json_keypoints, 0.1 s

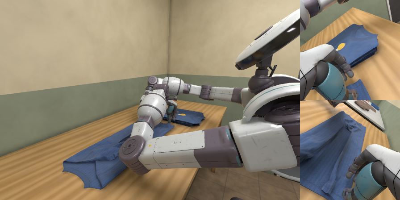R 839 -227 80, 0 0 -100, 1 100 0, 27, tips 21 34 153, 30 82 155, 6 82 154. L 627 -229 69, 1 0 -100, 2 100 0, 33, tips 21 -31 153, 30 -85 155, 6 -85 154. Base. Camera 218 676 454, 53 -81 -24, -84 -55 0
{"right": {"points": [838.9, -227.3, 199.8, 839.1, -251.1, 79.8, 839.6, -203.7, 79.8], "thumb": [21.4, 34.3, 153.3], "index": [29.8, 81.9, 155.0], "middle": [5.7, 82.2, 154.5]}, "left": {"points": [626.7, -228.1, 188.7, 627.8, -202.1, 68.6, 626.8, -255.0, 68.8], "thumb": [21.2, -31.5, 153.0], "index": [30.0, -84.7, 155.0], "middle": [6.0, -85.0, 154.4]}, "base": [0.0, 0.0, 0.000]}

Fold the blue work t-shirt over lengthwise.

{"right": {"points": [832.6, -243.7, 199.1, 832.0, -267.6, 79.1, 833.8, -220.1, 79.1], "thumb": [21.4, 34.4, 153.3], "index": [29.9, 81.8, 155.0]}, "left": {"points": [621.0, -239.3, 188.5, 622.8, -213.4, 68.4, 620.4, -266.2, 68.6], "thumb": [21.3, -31.2, 153.1], "middle": [6.0, -85.0, 154.3]}, "base": [0.8, -2.0, 0.019]}
